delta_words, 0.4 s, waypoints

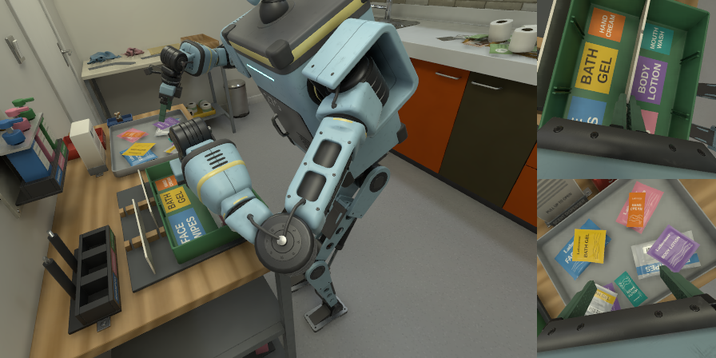R -440 418 1059, -42 91 -4, -8 1 100, 110. L -232 464 628, -20 90 38, 88 0 47, 4. Base. Camera 1352, -5 59 81, 100 9 0

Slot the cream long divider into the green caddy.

R right 0 L down 3 tipaway 0 open 16 B500500500
